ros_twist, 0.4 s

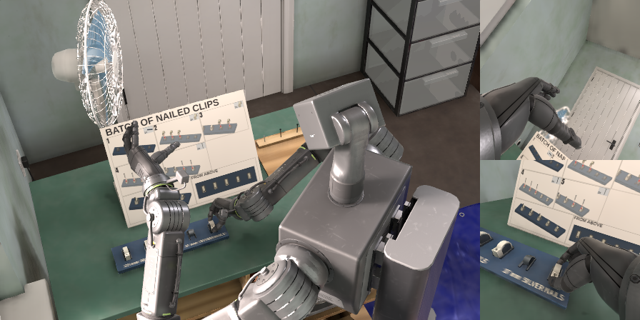R 483 -131 37, 31 38 -87, 78 -62 1, 14, tips 12 21 104, 12 58 105, 5 38 53, -9 35 47, -18 35 43. L 482 36 525, 28 -96 -5, -89 -24 -38, 81, tips 13 10 103, 18 -89 104, 3 -89 105, -11 -90 102, -24 -88 86. Base. Camera -256 835 1550, 38 -58 -72, -86 -51 -4

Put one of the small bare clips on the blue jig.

right_twist: {linear: {x: 0.000, y: 0.002, z: -0.005}, angular: {x: 0.00, y: 0.00, z: 0.00}}
right_gripper: {position: 0.000}
right_thumb: {thumb_x: 0.000, thumb_y: 0.000, thumb_z: 0.000}
right_index: {index_x: 0.000, index_y: 0.000, index_z: 0.000}
right_middle: {middle_x: 0.000, middle_y: 0.000, middle_z: 0.000}
right_ring: {ring_x: 0.000, ring_y: 0.000, ring_z: 0.000}
right_little: {little_x: 0.000, little_y: 0.000, little_z: 0.000}
left_twist: {linear: {x: 0.000, y: 0.000, z: 0.000}, angular: {x: 0.00, y: 0.00, z: 0.00}}
left_gripper: {position: 0.081}
left_thumb: {thumb_x: 0.000, thumb_y: 0.000, thumb_z: 0.000}
left_index: {index_x: 0.000, index_y: 0.000, index_z: 0.000}
left_middle: {middle_x: 0.000, middle_y: 0.000, middle_z: 0.000}
left_ring: {ring_x: 0.000, ring_y: 0.000, ring_z: 0.000}
left_little: {little_x: 0.000, little_y: 0.000, little_z: 0.000}
cmd_vel: {linear: {x: 0.000, y: 0.000}, angular: {z: 0.000}}
